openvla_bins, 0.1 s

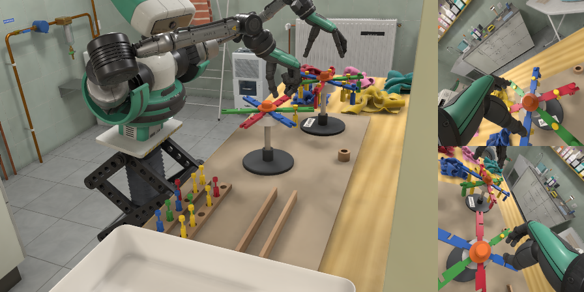R 171 -147 1154, 5 89 45, 94 -20 28, 21, tips 15 29 124, 24 65 125, 6 65 125, -10 40 66, -22 39 59. L 348 -305 1413, 6 90 43, -97 -5 25, 96, tips 15 12 123, 21 -106 124, 4 -106 125, -13 -107 122, -28 -104 102. Base. Camera 640, -7 -89 -44

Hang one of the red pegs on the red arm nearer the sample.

114 133 118 128 128 127 56 128 128 128 128 128 128 128 128 128 128 128 128 128 128 128 128 128 128 128 128 128 255 128 128 128 128 128 128 128 128 128 128 128 128 128 128 128 128 128 128
